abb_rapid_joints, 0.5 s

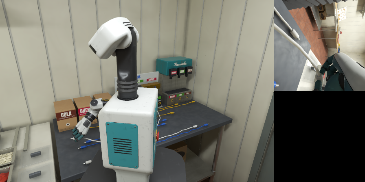R joints -14 69 114 113 -48 -121, 405 -305 109, 68 22 -70, -29 96 1, 4, tips 18 33 106, 18 60 107, 6 44 65, -9 40 58, -21 40 53. Torso joints 390. Base. Camera -130 497 753, 18 -92 -35, -98 -19 0
MoveAbsJ [-13.5,69.3,114.1,113.1,-48.0,-121.2], vmax, fine, tool0;
g_MoveTo 3.5;
Set_thumb [18.0,33.4,105.6];
Set_index [18.1,60.1,107.2];
Set_middle [6.1,43.8,64.6];
Set_ring [-9.4,40.3,57.8];
Set_little [-21.2,40.1,52.6];
Set_torso [390.4];
Set_base [0.0,0.0,0.0];

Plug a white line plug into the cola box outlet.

MoveAbsJ [-13.9,67.8,114.5,93.9,-35.3,-94.3], vmax, fine, tool0;
g_MoveTo 0.0;
Set_thumb [18.1,39.4,102.6];
Set_index [19.6,52.5,102.8];
Set_middle [6.1,44.8,62.6];
Set_ring [-10.3,42.6,55.6];
Set_little [-21.1,40.9,51.0];
Set_base [0.1,0.0,0.0];
